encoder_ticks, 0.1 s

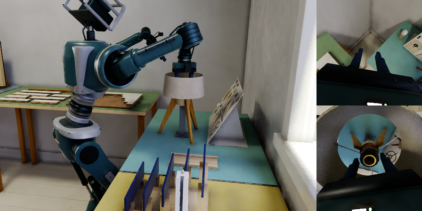R joints 126 44 -120 109 113 -80 160, 425 -197 263, -1 -1 -100, 97 -23 0, 62. L joints 83 43 -58 91 -121 88 25, 621 252 348, 63 -1 -78, -19 -97 -15, 38. Torso joints 394. Base. Camera -495 -1278 553, 56 79 -27, 82 -58 1
3480,2549,685,3289,3333,1141,3865,62,2995,2537,1393,3080,667,3048,2329,38,394,0,0,2048

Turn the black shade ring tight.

3452,2559,721,3291,3313,1119,3595,62,2995,2537,1393,3080,667,3048,2329,38,394,0,0,2048
